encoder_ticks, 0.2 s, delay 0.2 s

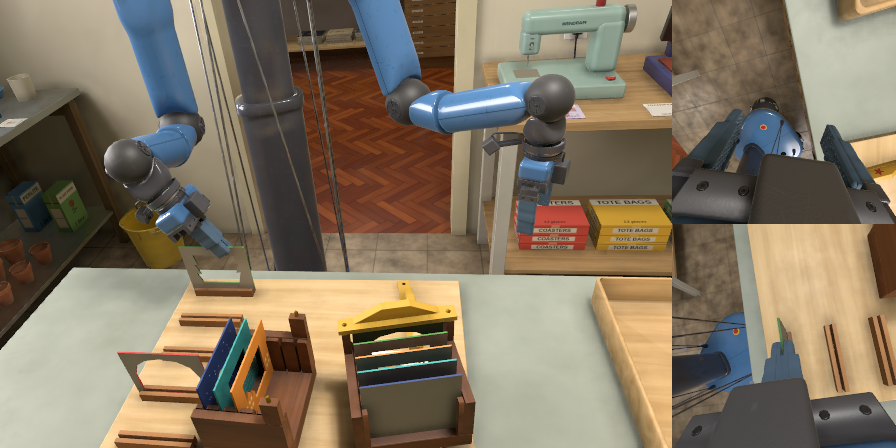R joints 10 -10 121 33 -104 -70, 392 -150 130, 15 50 -85, 94 -33 -3, 1. L joints 29 16 95 0 -111 16, 469 432 122, 0 0 -100, 71 -71 0, 94. Torso joints 803. Base. Camera 1178 -28 675, -82 10 -57, 19 98 -11
2157,1930,3422,2418,869,1251,1,2379,2228,3127,2047,791,2229,94,803,0,0,2048

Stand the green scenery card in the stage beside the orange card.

2117,1964,3484,2400,862,1424,0,2379,2228,3126,2047,791,2229,94,803,0,0,2048
